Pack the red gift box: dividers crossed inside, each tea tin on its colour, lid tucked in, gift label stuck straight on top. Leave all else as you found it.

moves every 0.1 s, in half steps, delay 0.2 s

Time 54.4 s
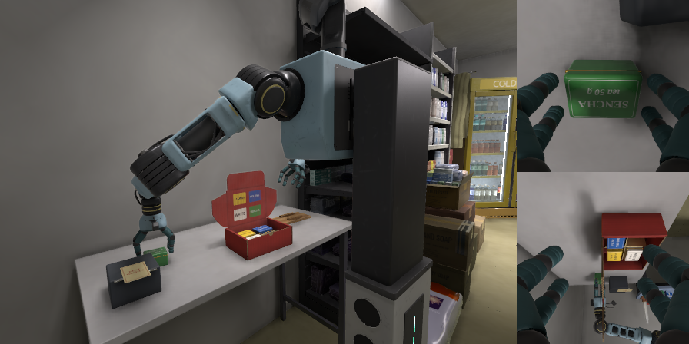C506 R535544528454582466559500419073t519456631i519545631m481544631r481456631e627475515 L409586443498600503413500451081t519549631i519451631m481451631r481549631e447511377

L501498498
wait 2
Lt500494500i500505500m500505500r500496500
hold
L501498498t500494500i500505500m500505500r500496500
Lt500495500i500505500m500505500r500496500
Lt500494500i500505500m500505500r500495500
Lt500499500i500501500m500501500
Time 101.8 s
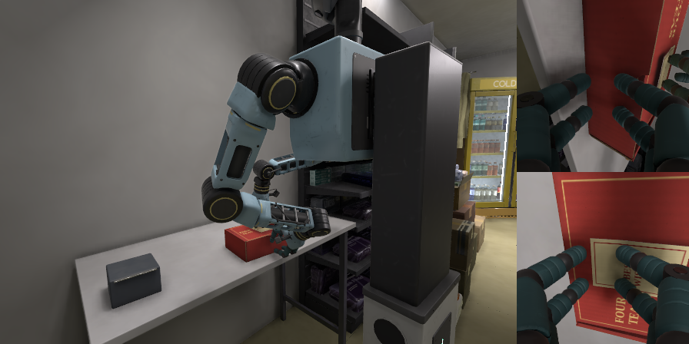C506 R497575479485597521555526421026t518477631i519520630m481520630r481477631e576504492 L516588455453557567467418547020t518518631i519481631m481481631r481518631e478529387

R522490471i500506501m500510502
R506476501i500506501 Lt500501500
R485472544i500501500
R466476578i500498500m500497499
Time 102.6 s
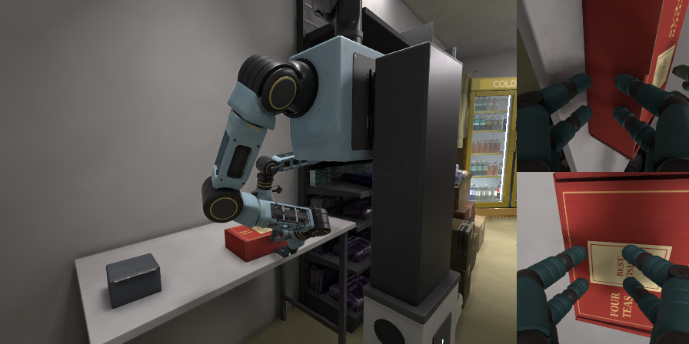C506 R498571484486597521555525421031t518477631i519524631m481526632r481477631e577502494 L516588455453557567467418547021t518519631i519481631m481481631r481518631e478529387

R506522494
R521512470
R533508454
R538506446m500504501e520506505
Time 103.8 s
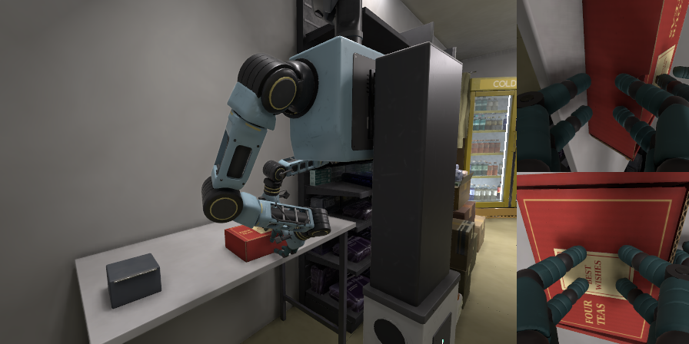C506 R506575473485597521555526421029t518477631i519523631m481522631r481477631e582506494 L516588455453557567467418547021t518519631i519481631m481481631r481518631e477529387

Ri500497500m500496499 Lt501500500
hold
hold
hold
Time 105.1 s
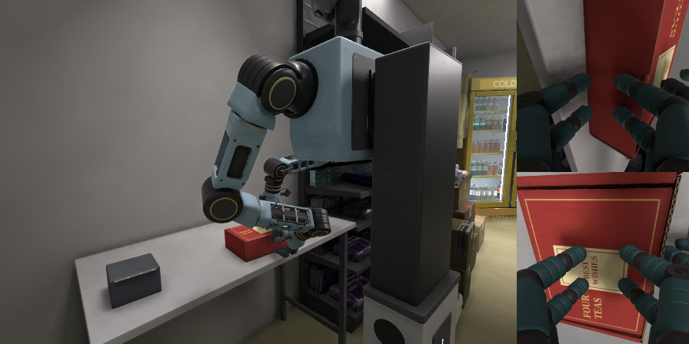C506 R507573472486597521555526421030t518477631i519523631m481524631r481477631e582505494 L517588454453557567467418547021t518519631i519481631m481481631r481519631e478529387

R568458530505500503500 L470464437481500489500i500489500
R580452537507500504500 L436460435474500482500
R584450540507500504500 L412458441470500479500
R582450538507500504500i500501500 L399458447469500478500
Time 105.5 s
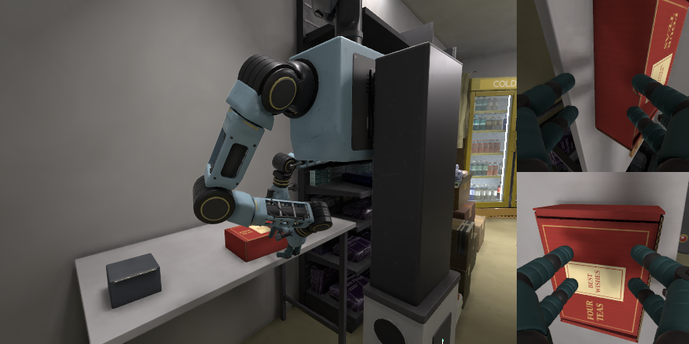C506 R516567477483596524555529421053t518465631i519534631m481534631r481465631e590502498 L515583445456564563463423553053t518535631i519466631m481466631r481534631e473528383

R579452536e588454514 L396458448467498477500
R564460530504500500500 L398458449467498477500
R549472520504500500500 L403460452469500478500
R529484511 L420466463475500483500
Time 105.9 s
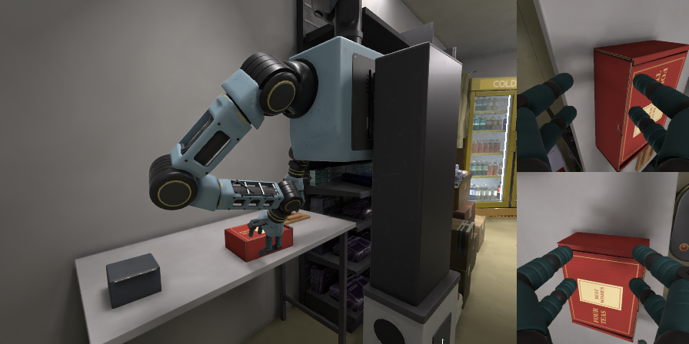C506 R530559484481594527554533423054t518465631i519535631m481535631r481465631e607496501 L498577435466581549454441566054t518535631i519465631m481465631r481535631e455516371

L441476473482500487500
L466488486490498494500
hold
hold
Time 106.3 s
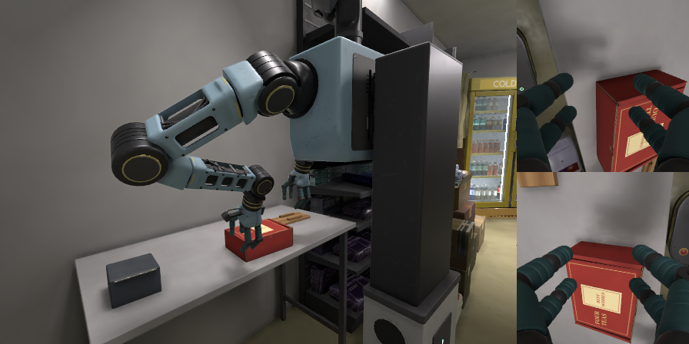C506 R535556486480594528554534423054t518465631i519535631m481535631r481465631e614492502 L485572429476590536449456574054t518535631i519465631m481465631r481535631e445501359

hold
L502498497500500500500
hold
hold
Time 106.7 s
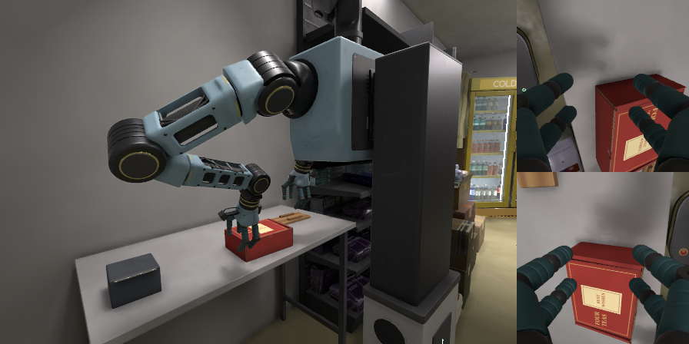C506 R535556486481594528554534423054t518465631i519535631m481535631r481465631e614492502 L484572429476590535448457574054t518535631i519465631m481465631r481535631e444500358

L501500498
hold
hold
hold
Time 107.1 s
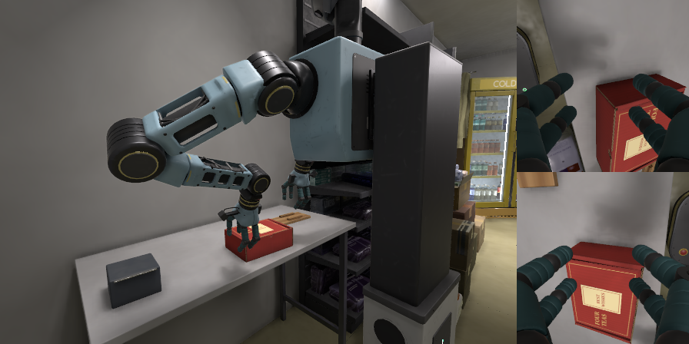C506 R535556486481594528554534423054t518465631i519535631m481535631r481465631e614492502 L484571428476590535448457574054t518535631i519465631m481465631r481535631e444500358

hold
hold
hold
hold
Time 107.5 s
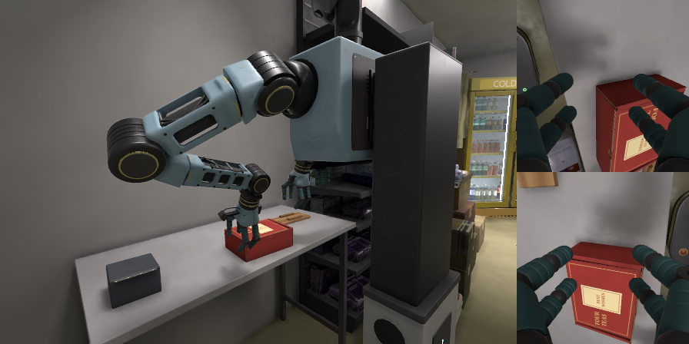C506 R535556486481594528554534423054t518465631i519535631m481535631r481465631e614492502 L484571428476590535448457574054t518535631i519465631m481465631r481535631e444500358

done
